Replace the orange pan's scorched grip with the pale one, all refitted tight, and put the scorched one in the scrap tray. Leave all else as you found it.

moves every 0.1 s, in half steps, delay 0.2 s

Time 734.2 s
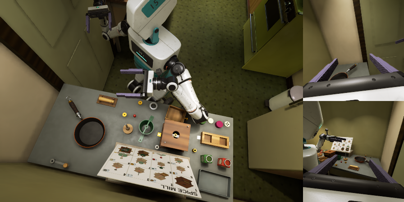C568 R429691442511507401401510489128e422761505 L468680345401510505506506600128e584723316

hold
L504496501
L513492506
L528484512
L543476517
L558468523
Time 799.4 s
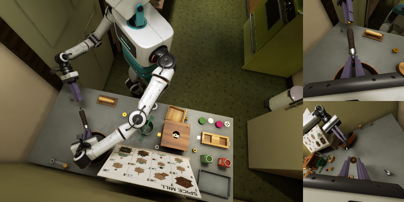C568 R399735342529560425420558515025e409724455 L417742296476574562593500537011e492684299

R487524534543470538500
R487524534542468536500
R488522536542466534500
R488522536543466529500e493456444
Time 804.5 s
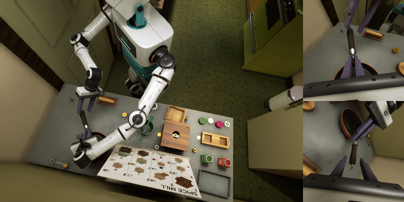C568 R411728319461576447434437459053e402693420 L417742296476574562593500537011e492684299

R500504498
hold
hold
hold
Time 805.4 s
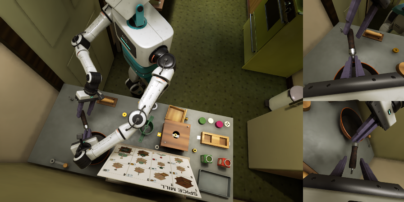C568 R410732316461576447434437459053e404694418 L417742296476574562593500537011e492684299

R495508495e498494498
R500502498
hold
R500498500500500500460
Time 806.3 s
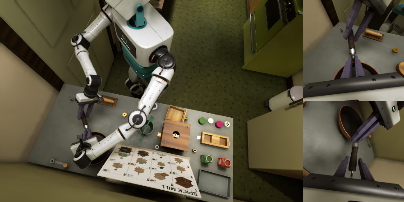C568 R408734314461575447434437459030e404692418 L417742296476574562593500537011e493684299

hold
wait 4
R497498509
R494496515
R493494521
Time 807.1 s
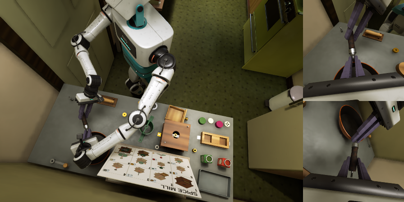C568 R408734314461575447434436459027e403692418 L417742296476574562593500537011e493684299

R490492528
R484490541
R480486554
R478484562
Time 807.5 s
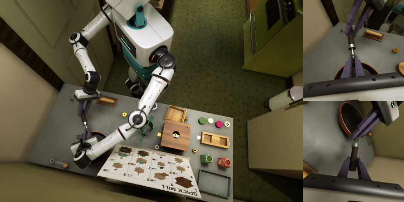C568 R406733320461575447434436459027e401692422 L417742296476574562593500537011e493684299

R474484565
R474484565
R474484565
R476486565502498498500
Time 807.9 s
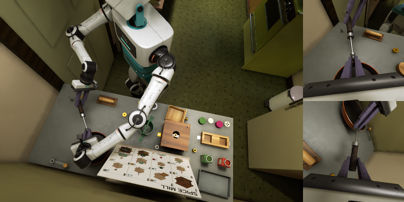C568 R401730333461575446434436459027e393692433 L417742296476574562593500537011e492684299

R480490562505494495500
R492508540516482485500
R506524513524470476500
R519530495527462469500
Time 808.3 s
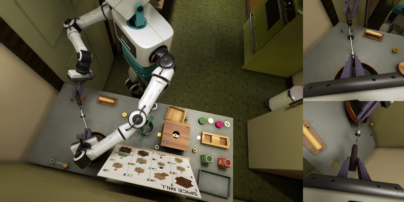C568 R396727347465578447434440455027e388690447 L417742296476574562593500537011e492684299

R524532486525460468500
R526530484523458466500
R526530486521458466500
R526530486517458465500
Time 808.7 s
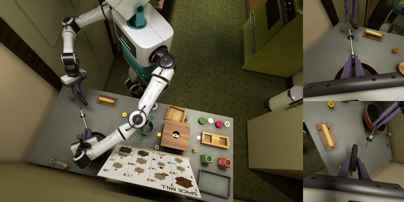C568 R399733346494590458439463430027e387687447 L417742296476574562593500537011e493684299

R526530488515458465500
R523532490513462468500
R518532489509468470500
R513544492506476477500
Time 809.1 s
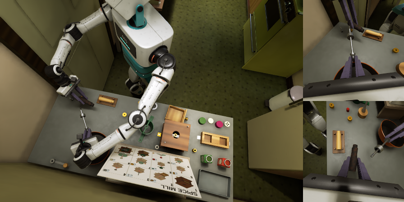C568 R406741342535591477462492408027e392688434 L417742296476574562593500537011e493684299

R506562497502488489500
R498568502
R496558503500500502500
R498542500
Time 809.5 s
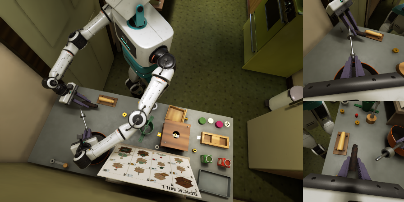C568 R408752341550586487475500403027e400689420 L417742296476574562593500537011e493684299

R500526500
R500514500
hold
hold
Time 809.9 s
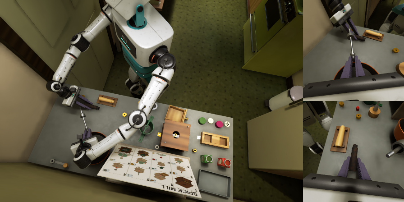C568 R408760341550586488475500403027e403693419 L417742296476574562593500537011e493684299

R498502500500500500517
hold
hold
hold
hold
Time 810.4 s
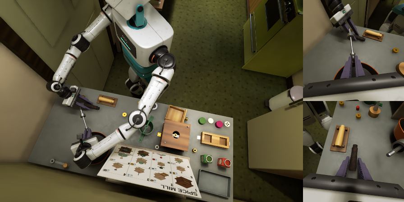C568 R408761341550586487476500403043e403693418 L417742296476574562593500537011e492684299

hold
R500488502
R500474502
R500452500
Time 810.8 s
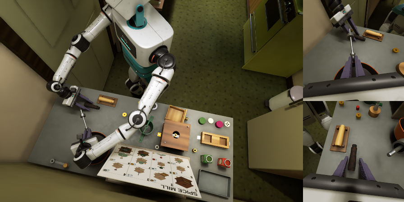C568 R408761341550586487475500403044e403693418 L417742296476574562593500537011e492684299

R504436501500500500506
R516430512500500502500
R533436527501498504500
R553464542501496508500e474512551
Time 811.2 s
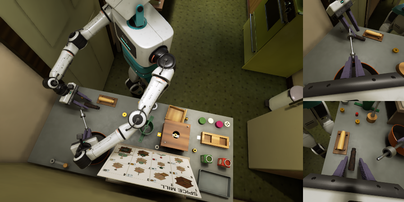C568 R409749342549586487475500403044e400690421 L417742296476574562593500537011e492684299

R569494552504494510500
R568514546503494508500
R556524533503496504500
R537526518
